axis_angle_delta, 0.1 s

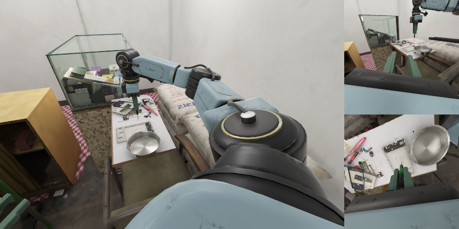R 462 -530 880, 0 1 -100, -63 77 1, 12. L 458 -69 873, 27 -96 0, -93 -26 -26, 30. Camera 60 -79 1235, 36 -74 -57, -90 -44 0

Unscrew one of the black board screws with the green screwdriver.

right position: 0.0 -2.3 -0.4; rotation: 0.00 0.00 -1.00 9.5; gripper: 0.0
left position: 0.0 0.0 0.0; rotation: 0.01 -0.99 0.12 0.1
